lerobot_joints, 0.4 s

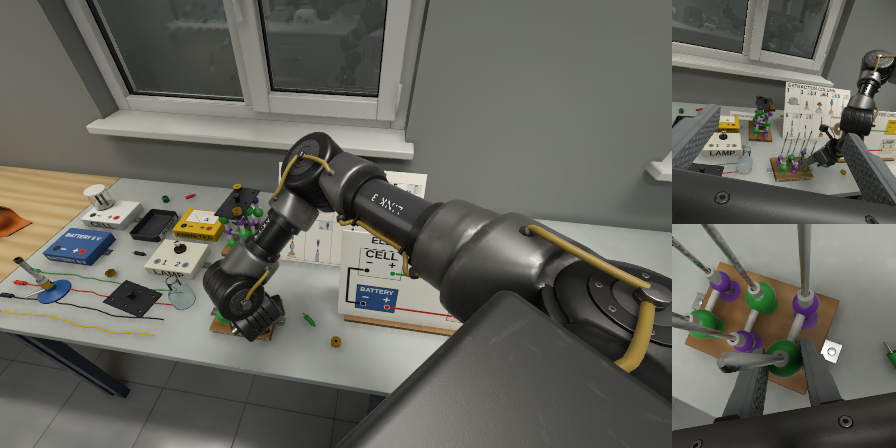R joints 84 7 -126 101 -65 -43 22, 527 -131 74, 50 -12 -86, -24 -97 -1, 30. L joints 20 60 6 113 -50 29 -110, 510 319 454, 44 -89 -7, -90 -44 0, 110. Torso joints 821. Base. Head -38 44. Camera 115 -51 741, 57 -44 -69, -61 -79 0
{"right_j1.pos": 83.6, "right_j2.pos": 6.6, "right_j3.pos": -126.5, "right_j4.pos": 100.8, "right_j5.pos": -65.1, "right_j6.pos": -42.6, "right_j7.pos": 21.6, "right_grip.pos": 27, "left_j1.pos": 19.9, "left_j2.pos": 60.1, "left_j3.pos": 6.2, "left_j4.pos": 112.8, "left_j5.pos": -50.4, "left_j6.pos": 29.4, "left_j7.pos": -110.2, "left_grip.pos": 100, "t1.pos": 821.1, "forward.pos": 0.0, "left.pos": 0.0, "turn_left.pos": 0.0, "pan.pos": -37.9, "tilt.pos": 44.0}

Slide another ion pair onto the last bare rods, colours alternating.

{"right_j1.pos": 79.1, "right_j2.pos": 7.7, "right_j3.pos": -124.8, "right_j4.pos": 96.8, "right_j5.pos": -63.2, "right_j6.pos": -45.2, "right_j7.pos": 16.2, "right_grip.pos": 37, "left_j1.pos": 19.9, "left_j2.pos": 60.1, "left_j3.pos": 6.2, "left_j4.pos": 112.7, "left_j5.pos": -50.4, "left_j6.pos": 29.4, "left_j7.pos": -110.1, "left_grip.pos": 100, "t1.pos": 820.5, "forward.pos": 0.3, "left.pos": 0.0, "turn_left.pos": 0.0, "pan.pos": -37.8, "tilt.pos": 44.0}
